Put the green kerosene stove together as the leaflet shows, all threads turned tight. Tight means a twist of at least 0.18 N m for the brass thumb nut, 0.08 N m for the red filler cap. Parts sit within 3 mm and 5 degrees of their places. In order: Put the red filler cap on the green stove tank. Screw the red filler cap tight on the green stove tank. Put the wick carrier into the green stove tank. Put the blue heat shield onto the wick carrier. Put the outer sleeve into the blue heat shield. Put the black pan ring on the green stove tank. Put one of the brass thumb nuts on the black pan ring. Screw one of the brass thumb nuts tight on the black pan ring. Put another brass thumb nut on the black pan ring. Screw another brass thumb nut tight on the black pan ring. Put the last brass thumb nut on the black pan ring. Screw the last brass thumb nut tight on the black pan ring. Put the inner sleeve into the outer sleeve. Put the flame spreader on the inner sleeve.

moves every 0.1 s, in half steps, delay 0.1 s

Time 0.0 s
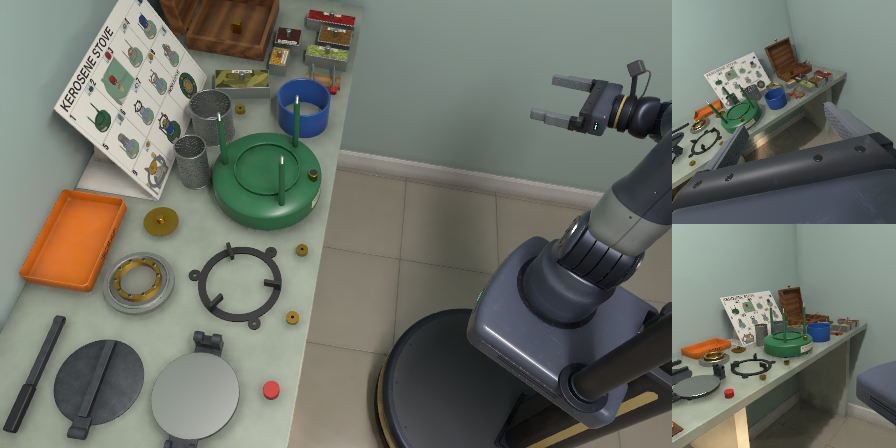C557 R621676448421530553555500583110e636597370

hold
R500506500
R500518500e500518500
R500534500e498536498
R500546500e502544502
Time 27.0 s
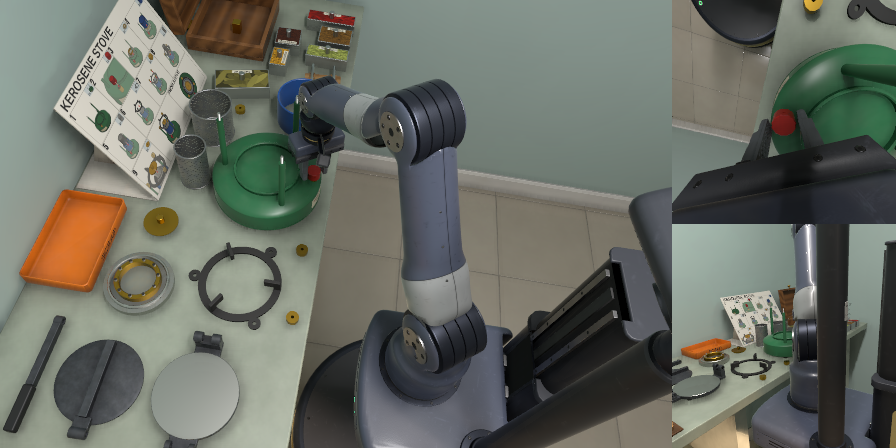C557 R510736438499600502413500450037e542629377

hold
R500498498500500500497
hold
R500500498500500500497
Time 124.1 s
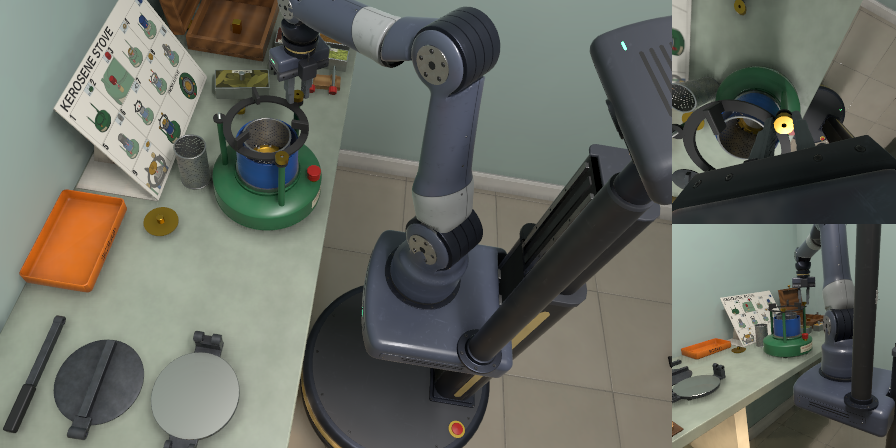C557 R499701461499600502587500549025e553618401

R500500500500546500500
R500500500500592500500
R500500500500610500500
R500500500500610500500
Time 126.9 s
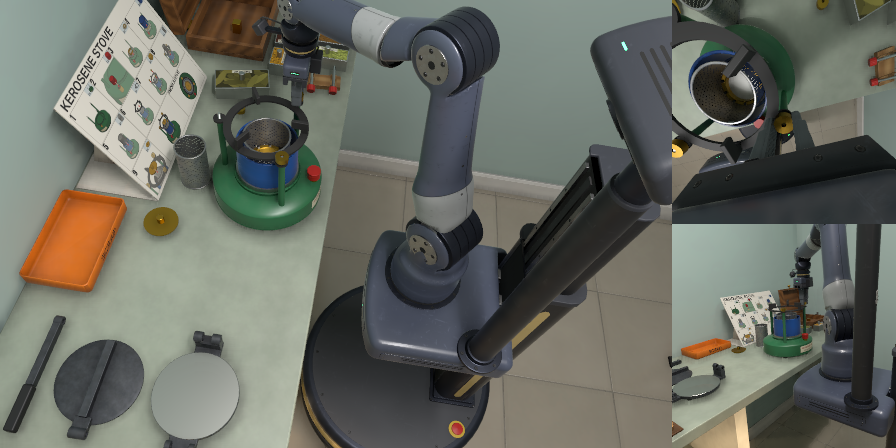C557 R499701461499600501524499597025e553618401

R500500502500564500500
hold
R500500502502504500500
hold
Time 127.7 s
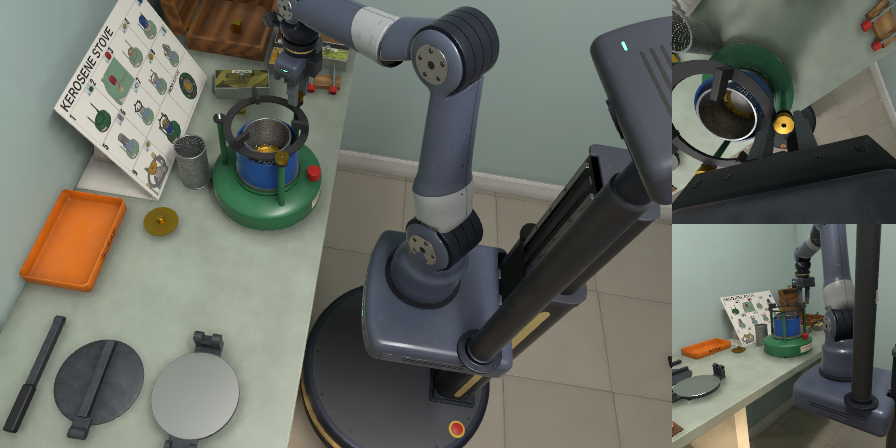C557 R499701461499600501537499593033e553618401

R502500500500380500500
R502498500500380500500
R500498500500380500500
R500498498500382500500
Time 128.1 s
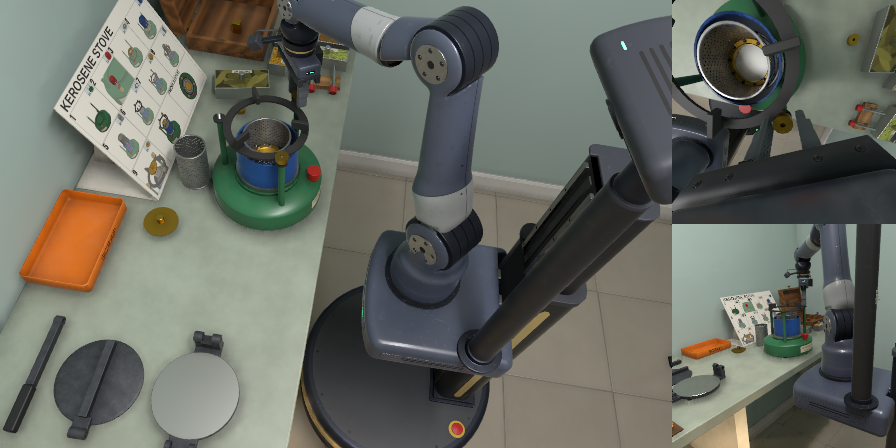C557 R499701461500600501450499587035e553618401

R500500498500380500500
R502500500500382500500
R502500500500382500500
R500500500500382500500
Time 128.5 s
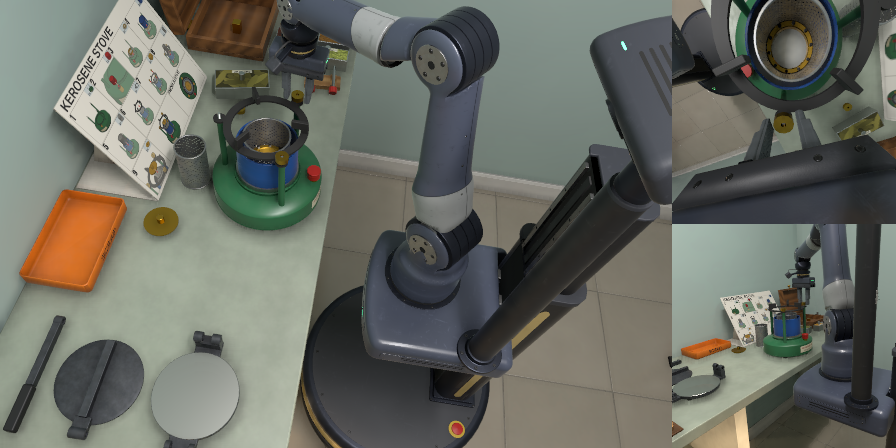C557 R499701461499600502401499514035e553618401

R500498500500382500500
R500498500500382500500
R502498500500380500500
R500500500500382500500
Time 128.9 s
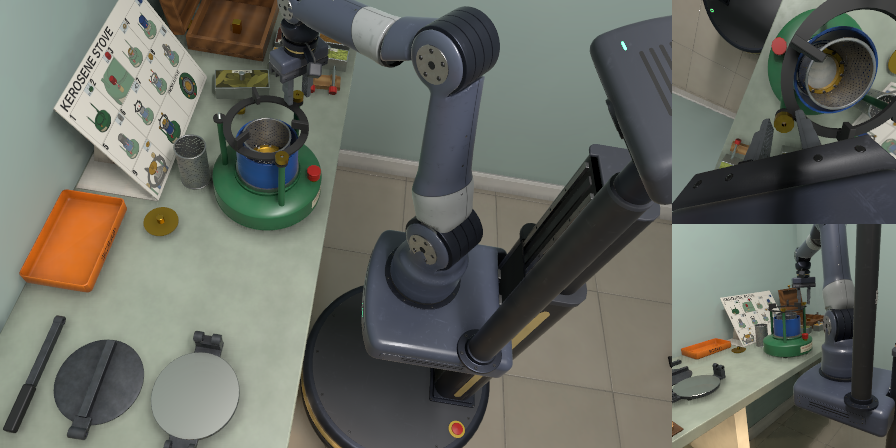C557 R499701461499600502427500431035e553618401

R500500500500384500500
R500500498500382500500
R502500498500380500500
R502498500502382500500
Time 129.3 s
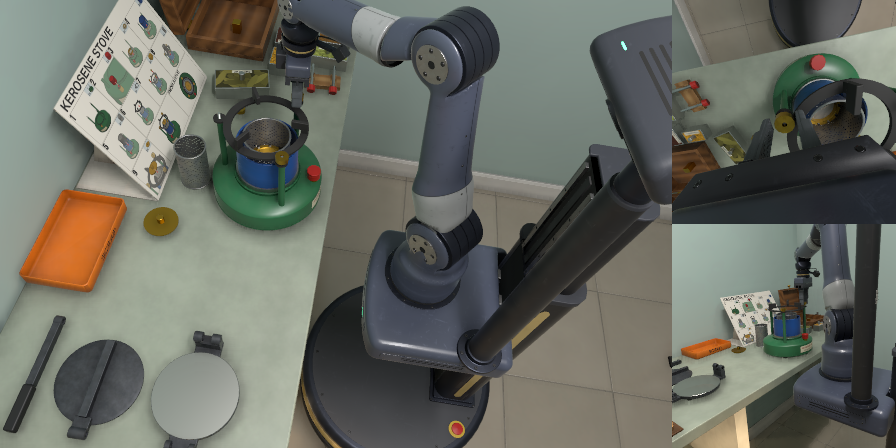C557 R499701461499600501508501400035e553618401

R500498500502382500500
R500500500500382498500
R500500500500382498496
R500500500500382500500
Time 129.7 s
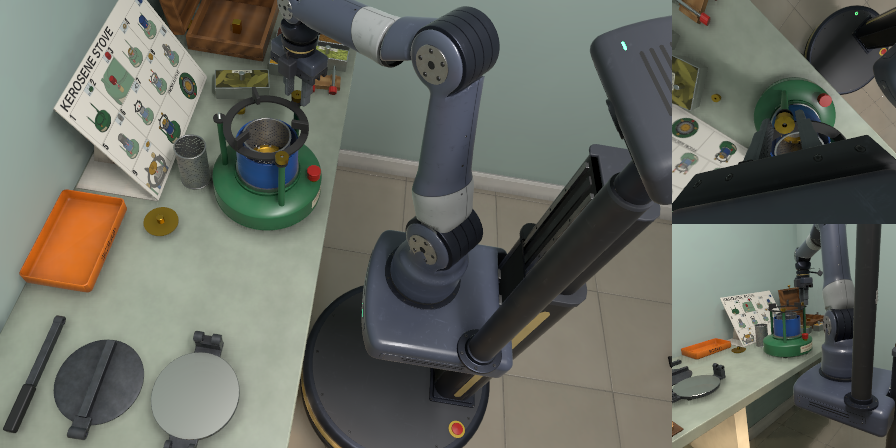C557 R499701461500600501583501445035e553618401

R502498498500400500500
R502498500500484500496
R500500500500570500500
R500500500500610500496
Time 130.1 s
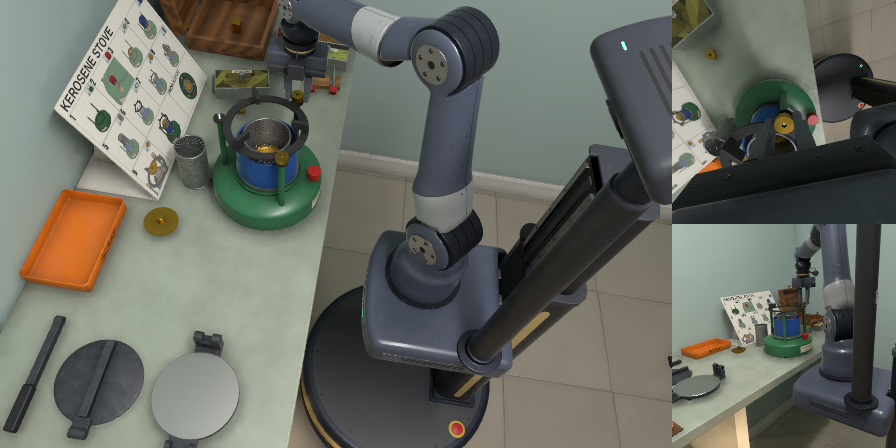C557 R499701461499600501598501479027e553618401

R500500498500618500500
R498500500500620502500
R498500500500622500500
R498500500500620500500
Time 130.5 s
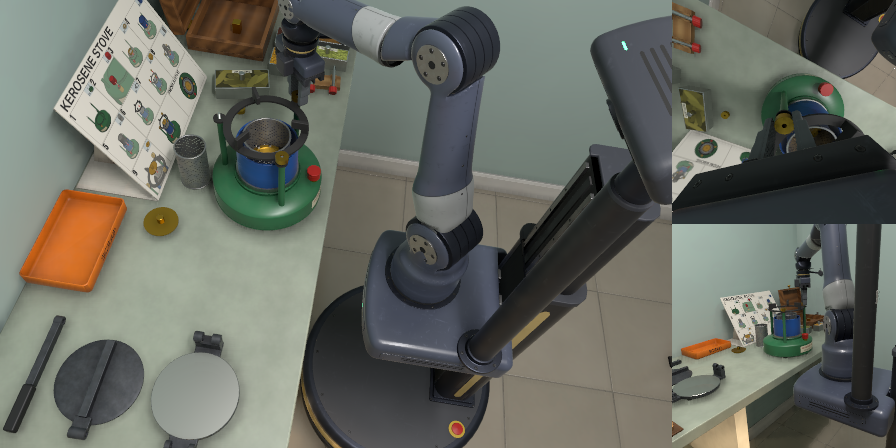C557 R499701461499600501546501411026e553618401

R498500500502620502500
R498500502502620502500
R498500502500620500500
R498500502500620500500
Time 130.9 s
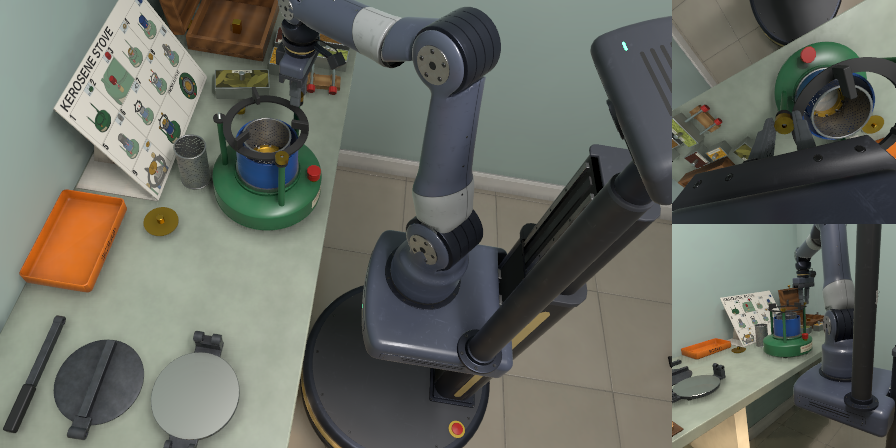C557 R499701461499600501458501409026e553618401

R498500502500618502500
R497500504502618502500
R499500504502620500500
R499500504500618500500
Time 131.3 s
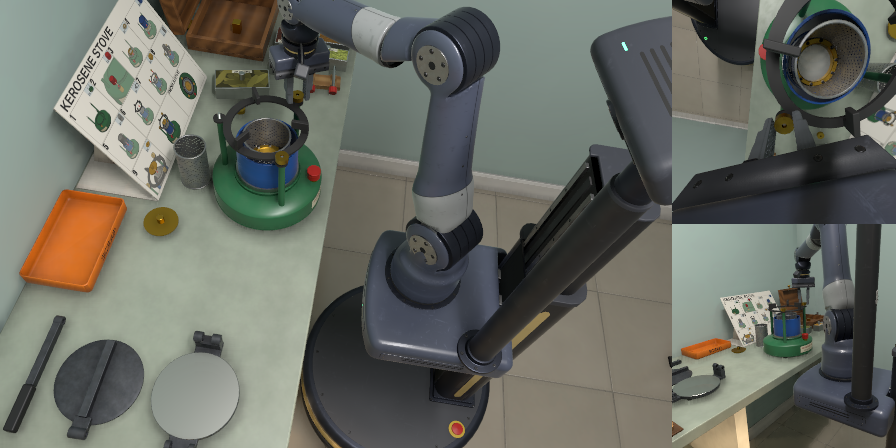C557 R499701460499600501403500476026e553618401

R499500504500618500500
R501500504502620500500
R501500504502622500500
R501500504502618500500
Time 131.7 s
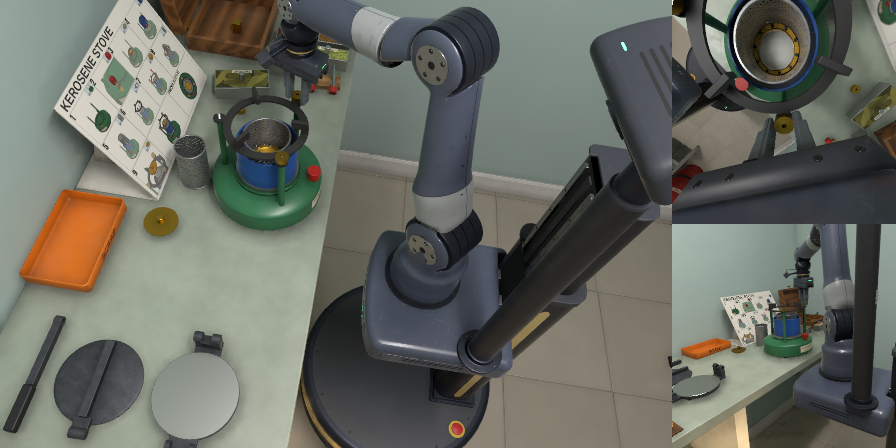C557 R498701460499600501420499560026e553618401

R502500502500620500500
R502500502500618500500
R504500503500620500500
R504500503500620500500
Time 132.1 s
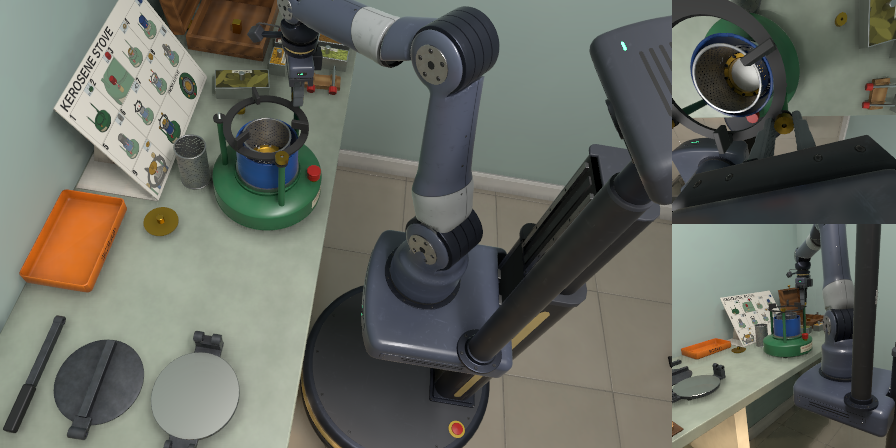C557 R498701461499600501498499600026e553618401

R504500501500610498500
R502500500500566498500
R502500500500522500500
R502500500500504500500
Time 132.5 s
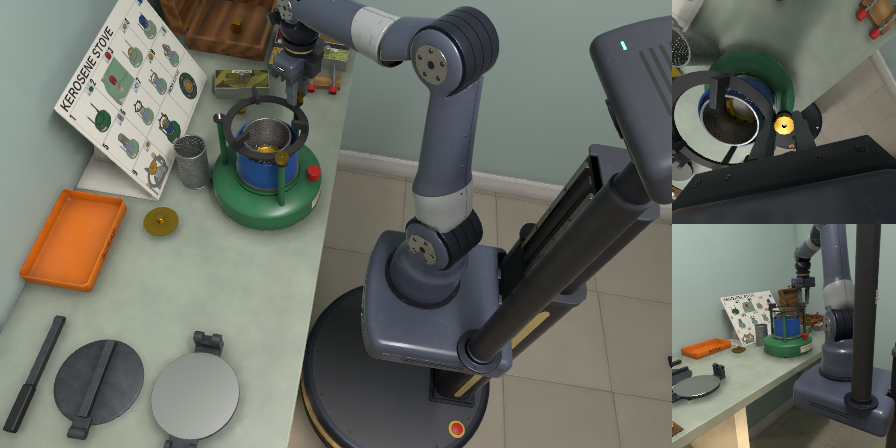C557 R498701461499600501558499581026e553618401

hold
R502500500500492500510
R502500500500450500508
R502498500500406500500
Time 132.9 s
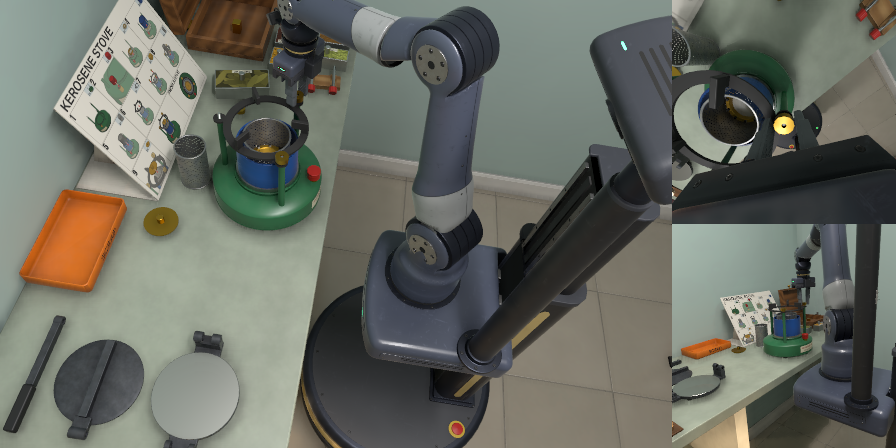C557 R499701461499600501553499585035e553618401

R500498500500384500500
R500500500502382500500
R500500498502380500500
R502498498500380500500
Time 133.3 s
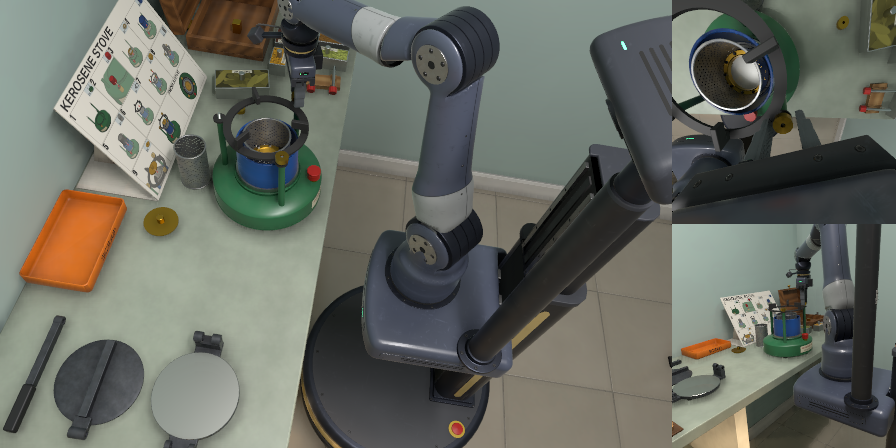C557 R499701461499600502471498596034e553618401

R502500500500382498500
R500500500500384500500
R500500500500380500500
R500498500500380500500
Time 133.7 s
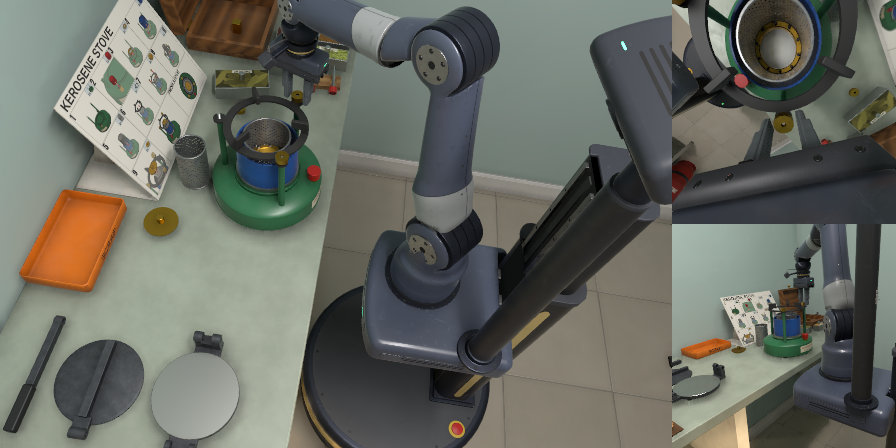C557 R499701461499600501407498537034e553618401

R500500500500382500500
R500500500500380500500
R502500500500382500500
R502498500500380500500
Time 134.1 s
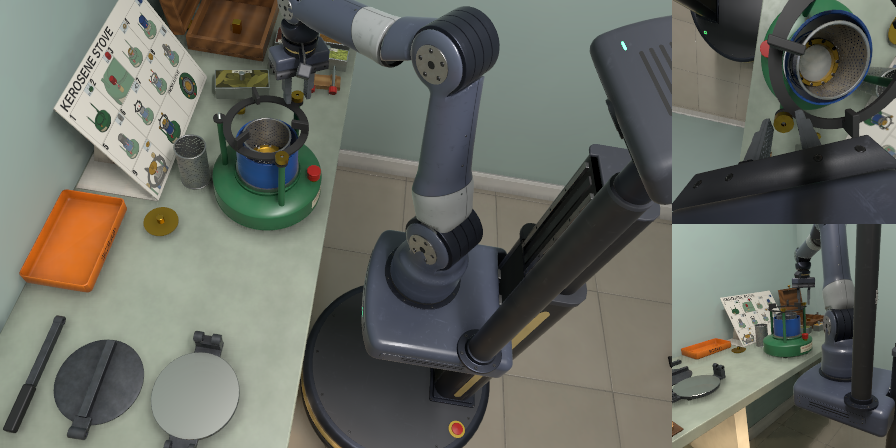C557 R499701461499600501414500450034e553618401

R500498498500382500500
R500500498502382500500
R500500500502380500500
R502500500500382498500
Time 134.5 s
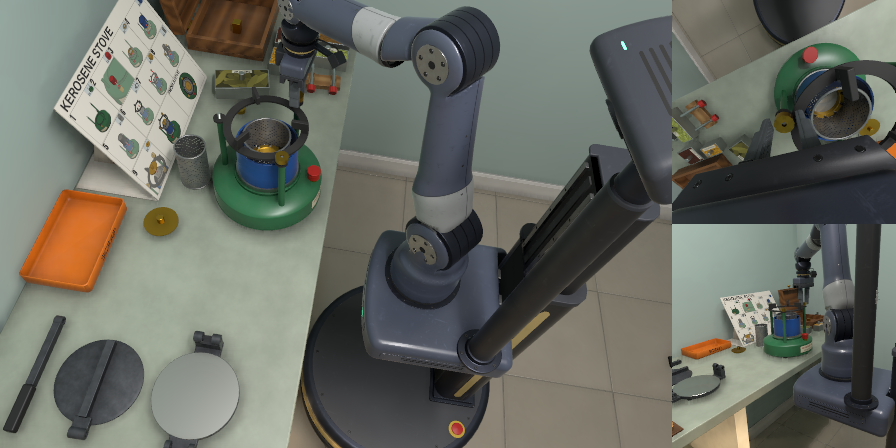C557 R499701461499600502486501401034e553618401

R502500500500384498500
R500498500500382500500
R500498500500380500500
R500500500500382500496
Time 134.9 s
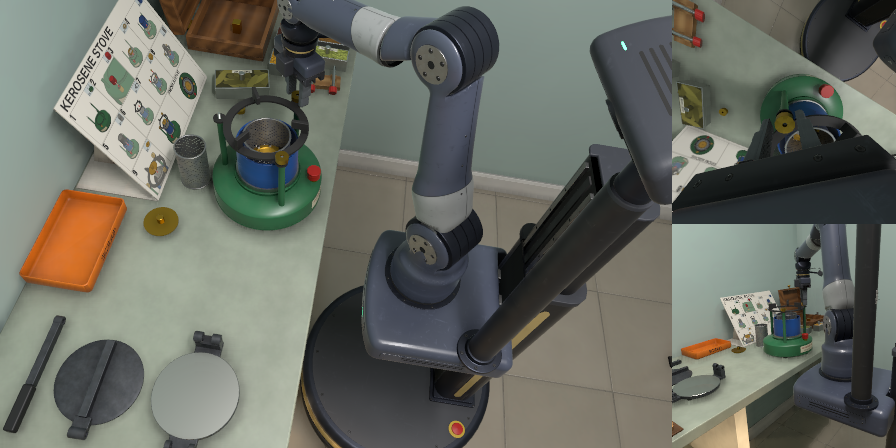C557 R499701461499600501568502427034e553618401

R500500498500382500500
R502500498500400500496
R502500500500480500500
R500500500500568500496
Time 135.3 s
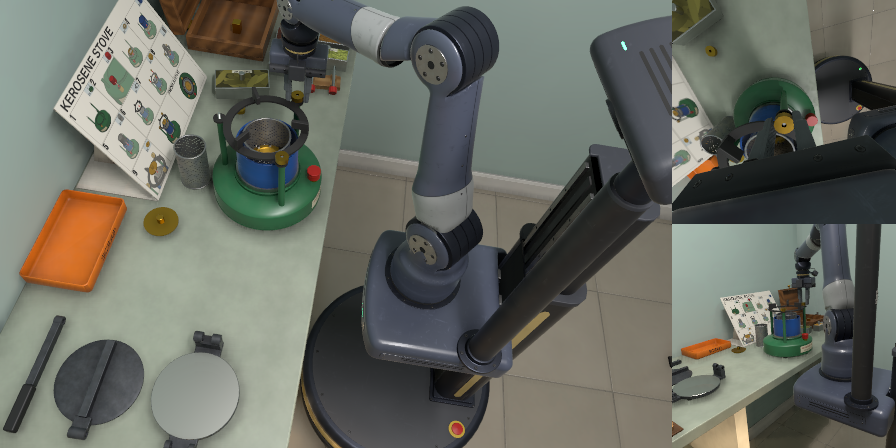C557 R499701461500600501600501493026e553618401

R500498500500612500500
R500498500500620500500
R500498500502620500496
R500498500502620500500
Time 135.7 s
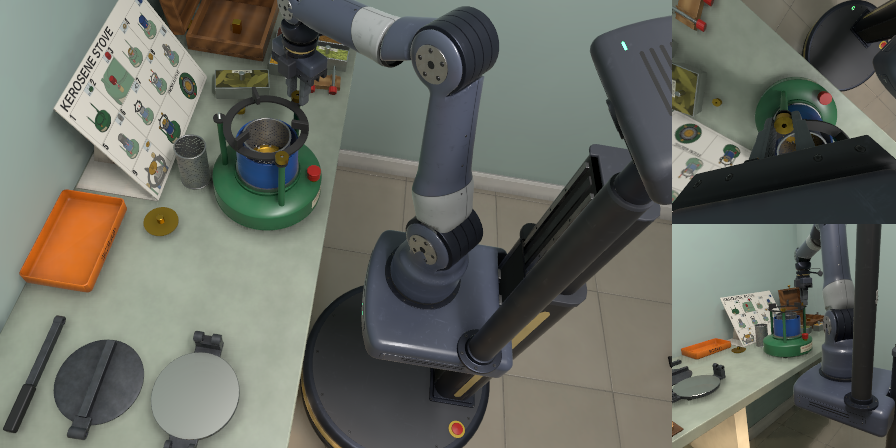C557 R499701461500600501563501423025e553618401

R498498500500616502500
R498498500500620502500
R498498502500620502500
R498498502500618500500
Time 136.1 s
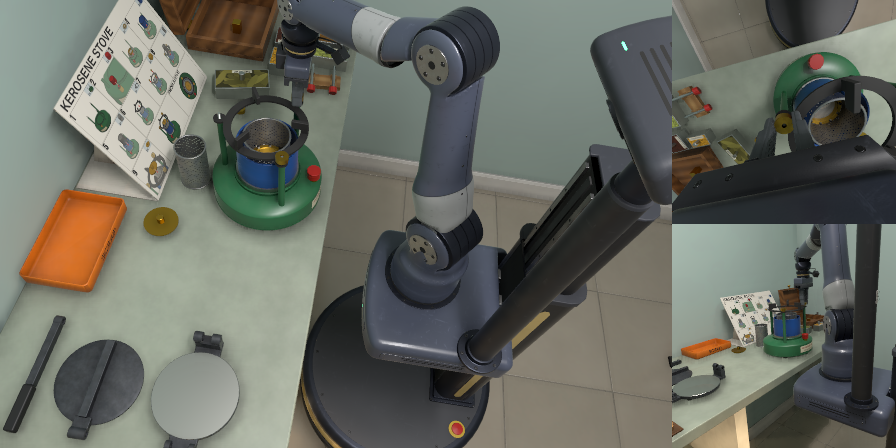C557 R499701461500600501479501402024e553618401

R500498502500618500500
R500498502502618502500
R500498502502620502500
R500498502500618500500
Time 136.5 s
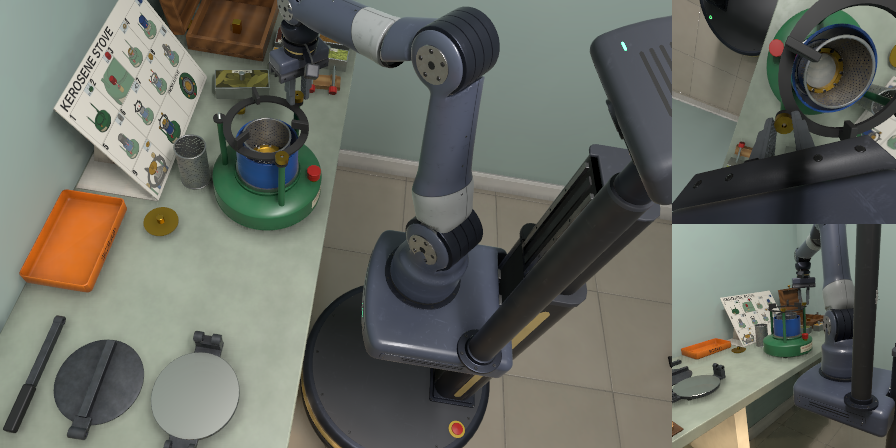C557 R499701460499600501411500455025e553618401

R499498504500618500500
R499498504502618500500
R499498504502620500500
R502498502502620500500
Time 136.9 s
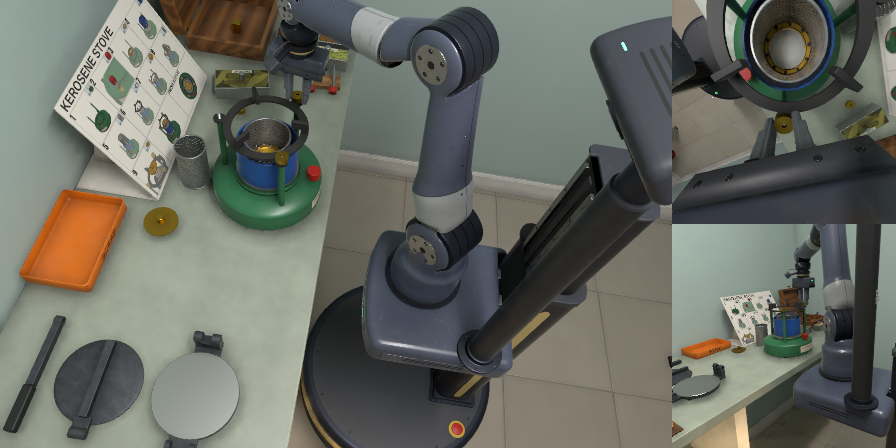C557 R499701460499600501409499542025e553618401

R502498502502618500500
R502498502500620500500
R502498502500620500500
R502498502500620500500
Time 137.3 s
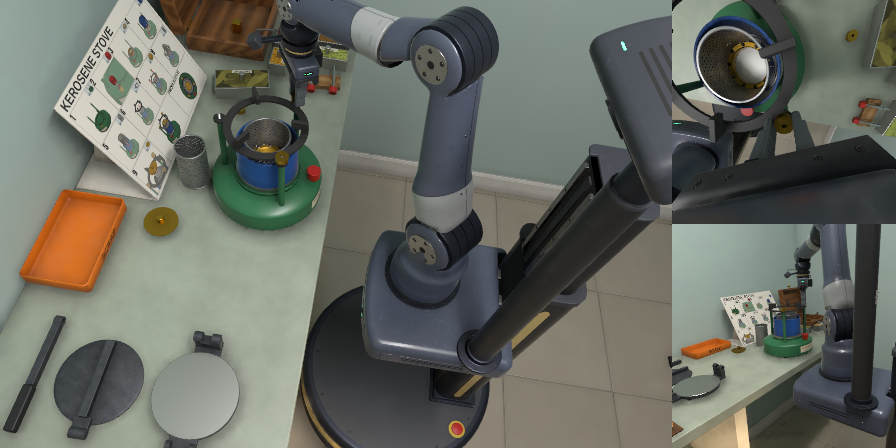C557 R498701461499600501477499597024e553618401

R502498502500618500500
R502498500500610500500
R502498500500570500500
hold
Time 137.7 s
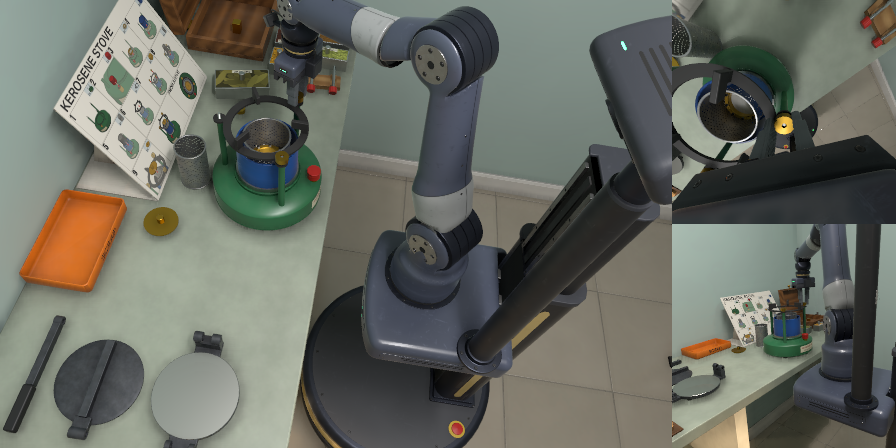C557 R498701461499600501555499583024e553618401

hold
R502498500500500500500
R502498500500492500510
R502498500500450500500
R502498500500406500500
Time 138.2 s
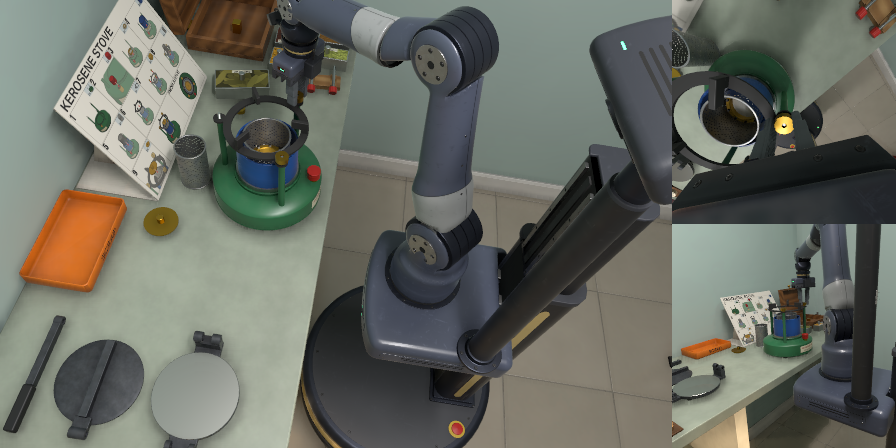C557 R499701461499600501557499582028e553618401

R500500500500384500500
R500500500500382500500
R500500498500384500500
R502500498500380500500
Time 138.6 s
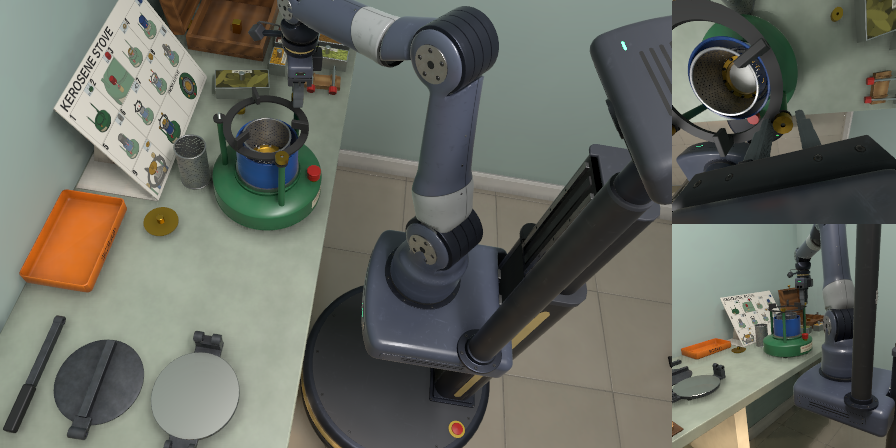C557 R499701461499600501482499598034e553618401

R502500500500380500500
R500500500500380500500
R500498500500382500500
R500498500500382500500
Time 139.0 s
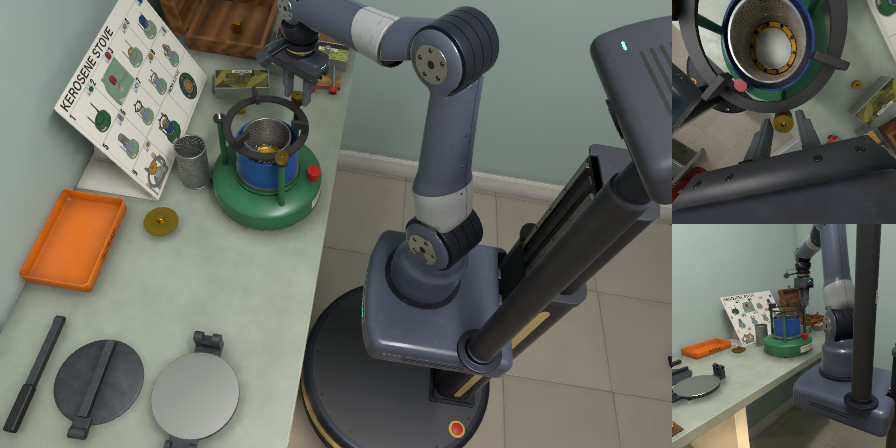C557 R499701461499600501412499547034e553618401

R500500500500380500500
R500500498500382500500
R502500498500382500500
R502498500500380500500
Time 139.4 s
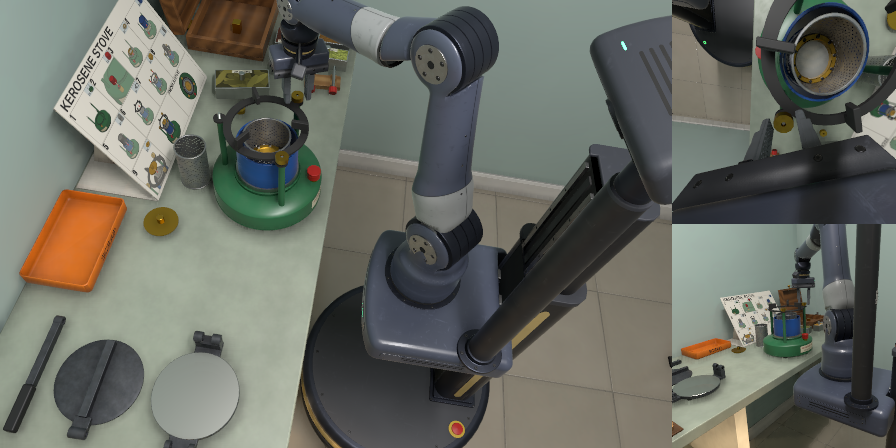C557 R499701461499600502408500460034e553618401

R500498500500380500500
R500500500500380500500
R500500500500382500500
R502500500500382500500
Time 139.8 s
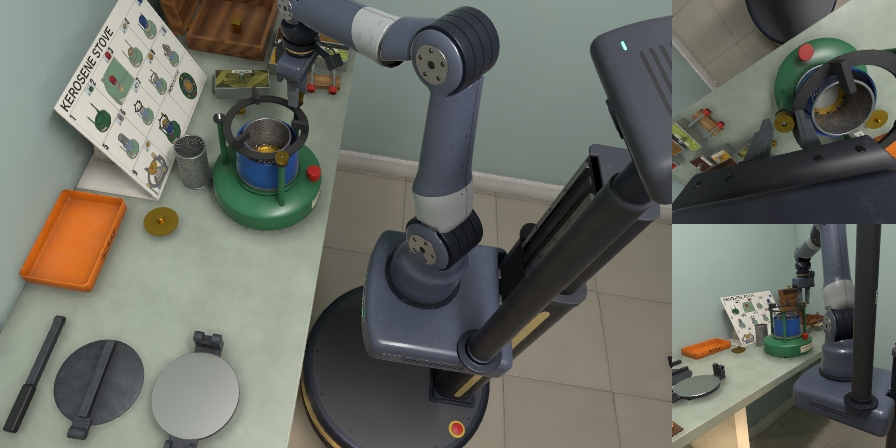C557 R499701461499600501475501403034e553618401

R502500500500382500500
R500500500502380500500
R500498500502382500500
R500498498500382500496
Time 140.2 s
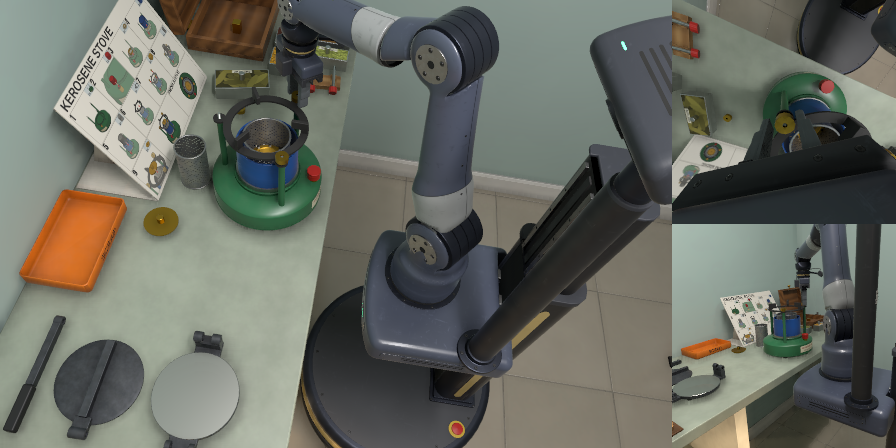C557 R499702461499600501560502420034e553618401

R500500500500384500500
R502500500500398500496
R502498500500482500496
R500498500500572500500
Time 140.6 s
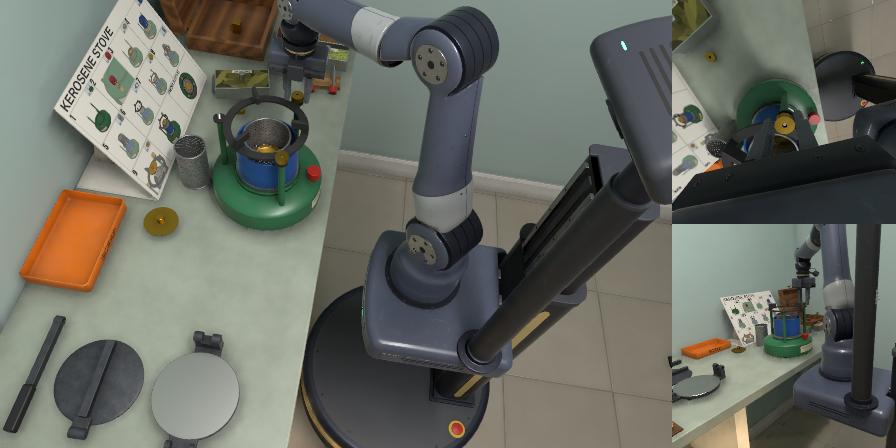C557 R499701461499600501600501493030e553618401

R500500500500612500496
R500500498500618500500
R500500500500620500500
R498500500500620500500
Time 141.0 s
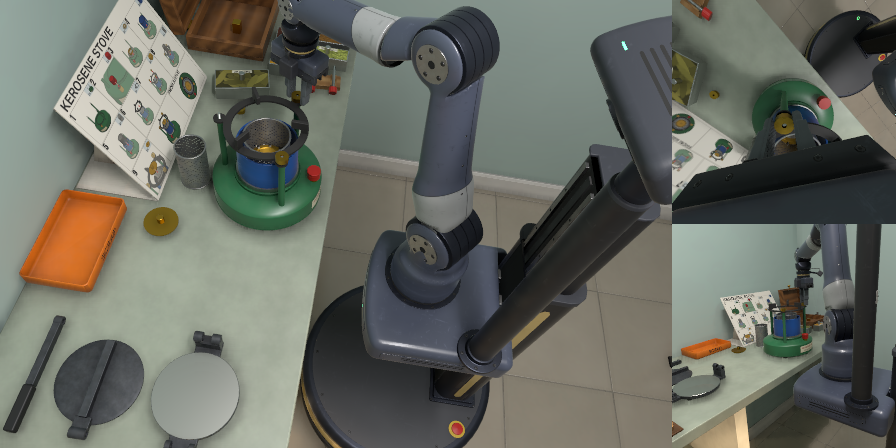C557 R499701461499600501572501431026e553618401

R498500500500620500500
R498500500500618500500
R498500502500618500500
R498500502500620502500
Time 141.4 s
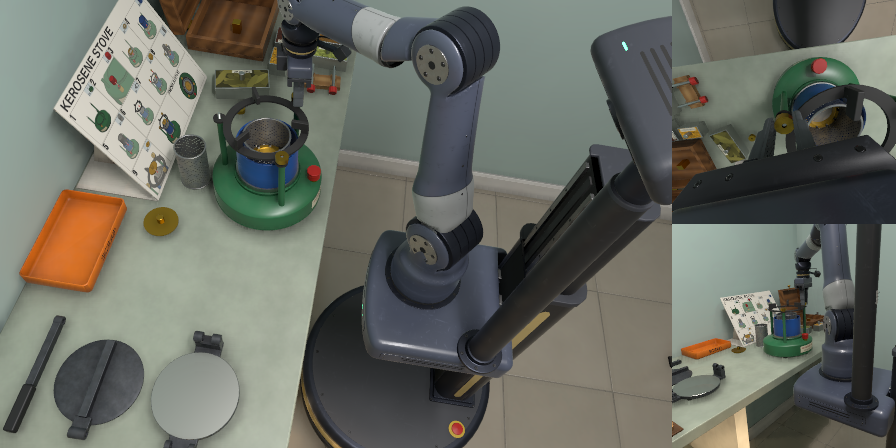C557 R499701461500600501491501400026e553618401

R498500502502618502500
R498500502502616500500
R497500504500618500500
R499500504500620500500
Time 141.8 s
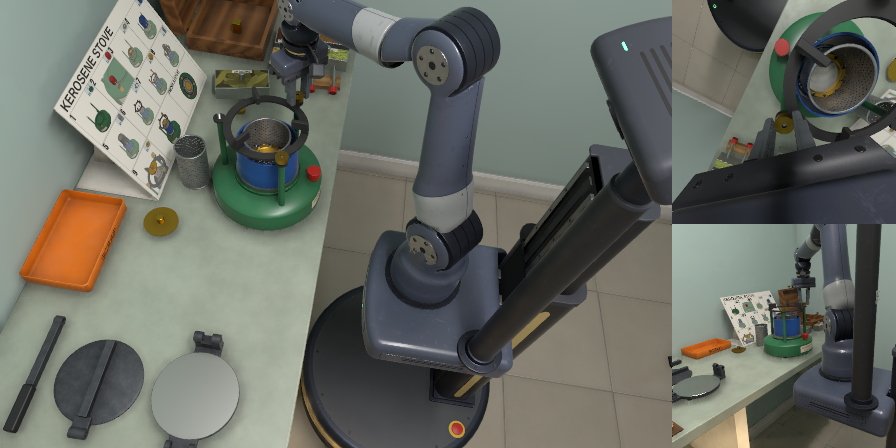C557 R499701460499600501417500445026e553618401

R499500504502620500500
R499500504502618500500
R501500504502618500500
R501500504502620500500
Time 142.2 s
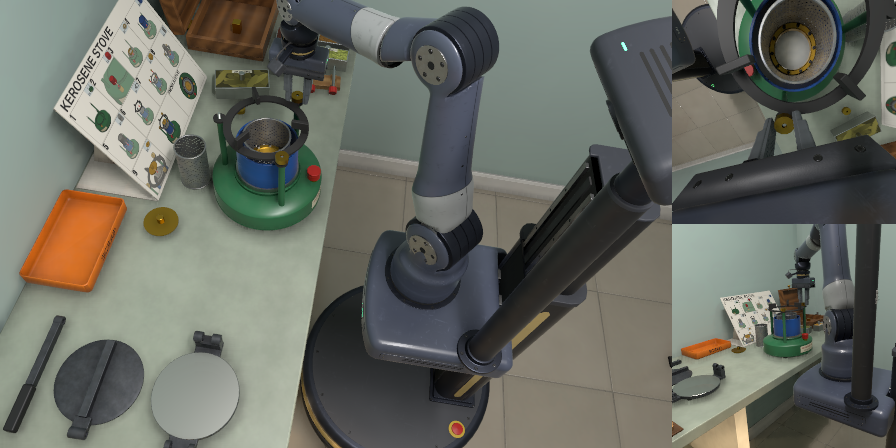C557 R499702460500600501405499531026e553618401

R501500504500620500500
R502500502500618500500
R502500502502620500500
R504500503502616500500
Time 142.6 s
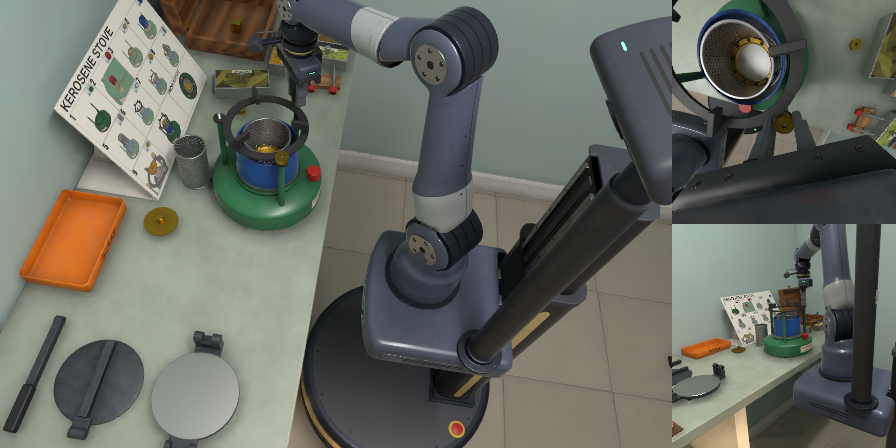C557 R498702461499600501466499594026e553618401

R504500503500618500500
R504500501500612500500
R502500500500570500500
hold
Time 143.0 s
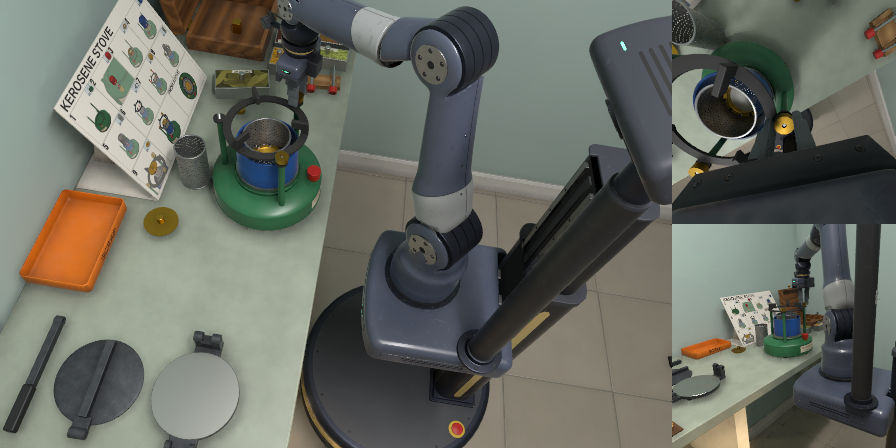C557 R498702461499600501550499587026e553618401

hold
R502500500500500498500
hold
R502500500500500500500
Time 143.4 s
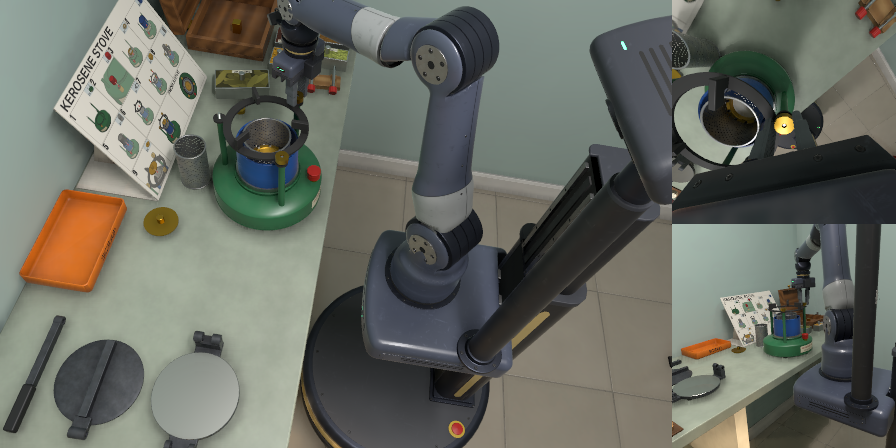C557 R498702461499600501559499581026e553618401

hold
R502500500500492500510
R502500500500450500508
R502498500500406500500
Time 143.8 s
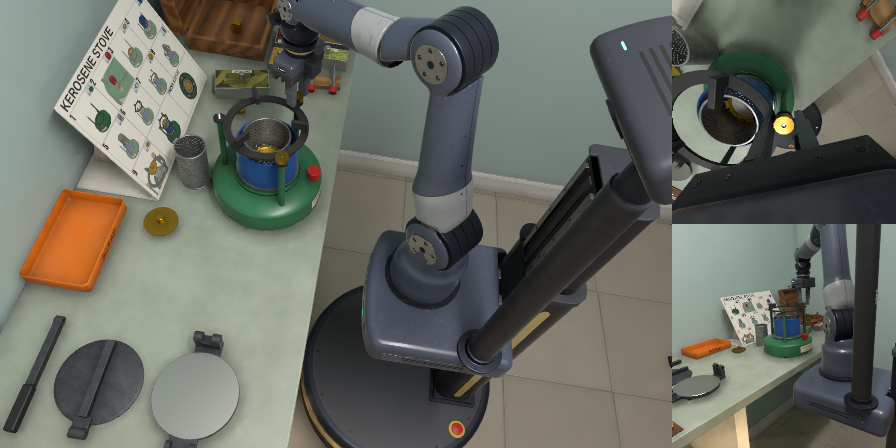C557 R499702461499600501553499585036e553618401

R500498500500386500500
R500498500500384500500
R500500498500382500500
R502500498500380500500
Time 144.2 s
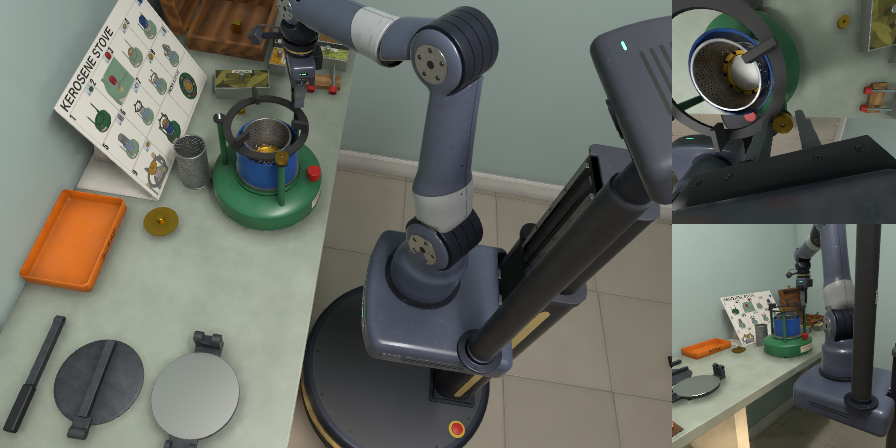C557 R499701461499600501470499596034e553618401

R502500500500382500500
R500500500500380500500
R500498500500382500500
R500498500500382500500
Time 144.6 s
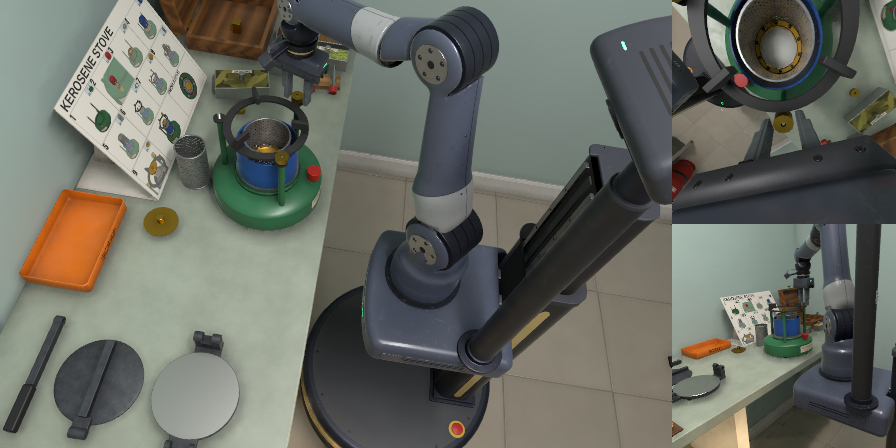C557 R499702461499600502407499536034e553618401

R500500500500382500500
R500500500500382500500
R502500498500382500500
R502498498500382500500
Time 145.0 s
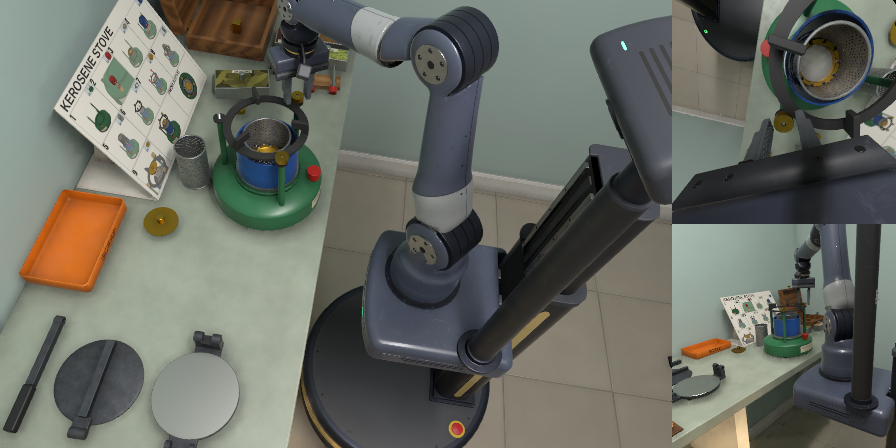C557 R499702461499600502414500450034e553618401

R500498500500382500500
R500500500500384500500
R500500500500384500500
R500500500500380500500
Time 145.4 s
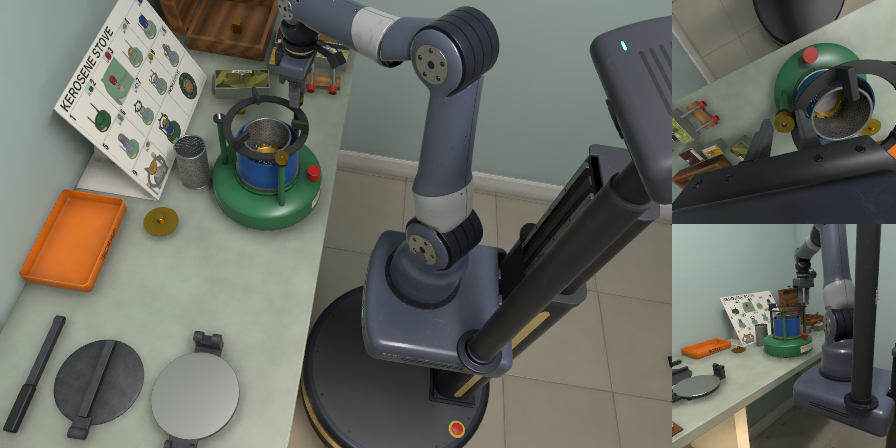C557 R499702461499600501485501401034e553618401

R502500500500380500500
R502500500502380500500
R500498500502382500500
R500498498500380500496
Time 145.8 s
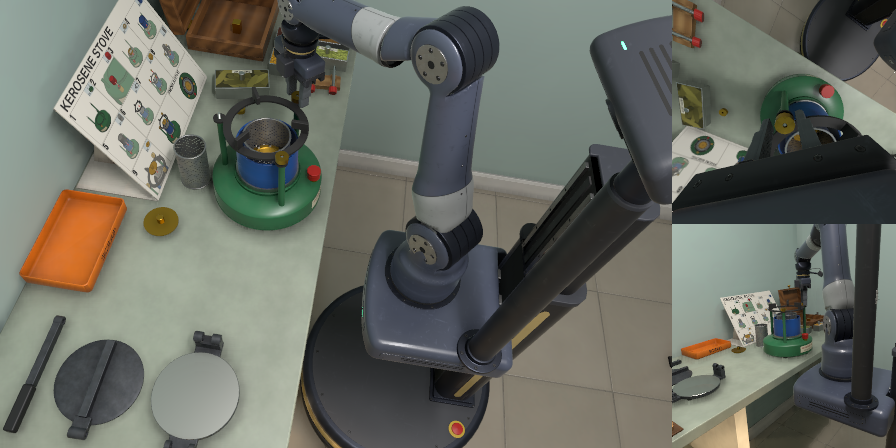C557 R499702461499600502568502427034e553618401

R500500500500382500500
R502500500500400500496
R502500500500484500500
R500500500500570500496
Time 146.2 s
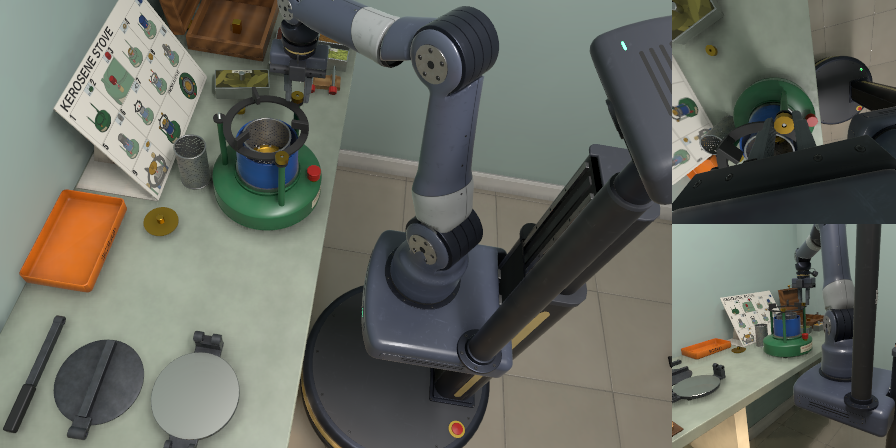C557 R499702461499600501600501494027e553618401

R500500500500612500500
R500500500500618500500
R500500500500620500500
R498500500500620500496
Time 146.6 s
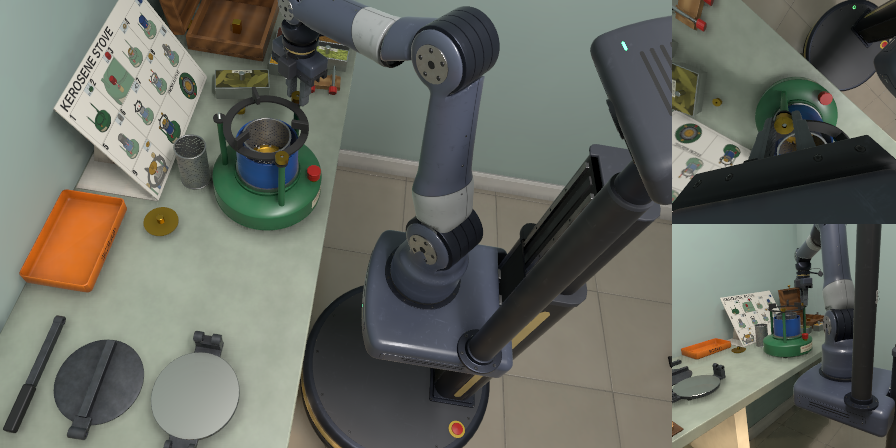C557 R499702461499600501564502423026e553618401

R498500500500620500500
R498498500500618500500
R500500502500618500500
R500500502500618500506
